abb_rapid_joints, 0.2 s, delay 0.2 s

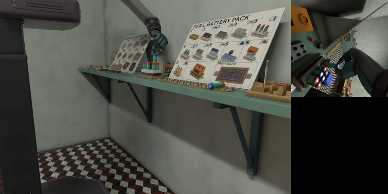R joints -32 73 -33 69 -10 77 78, 526 -8 925, -61 -20 -77, 28 -96 3, 5, tips 16 32 124, 16 60 125, 6 45 63, -10 43 56, -22 42 51. Torso joints 797. Base. Camera -66 -871 907, 52 83 -19, 85 -53 0
MoveAbsJ [-32.4,72.6,-32.8,69.2,-10.4,76.5,77.6], vmax, fine, tool0;
g_MoveTo 5.4;
Set_thumb [15.9,32.1,124.2];
Set_index [16.2,59.7,125.4];
Set_middle [6.3,45.2,63.1];
Set_ring [-10.1,43.2,55.8];
Set_little [-21.8,41.6,51.3];
Set_torso [797.4];
Set_base [0.0,0.0,0.0];

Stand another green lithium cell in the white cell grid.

MoveAbsJ [-32.2,73.9,-32.5,68.4,-10.1,76.1,78.1], vmax, fine, tool0;
g_MoveTo 0.0;
Set_thumb [18.0,48.0,119.2];
Set_index [18.2,45.6,120.4];
Set_middle [6.3,44.7,63.3];
Set_ring [-10.4,42.7,55.9];
Set_little [-21.4,41.6,51.4];
Set_base [0.0,0.1,0.0];
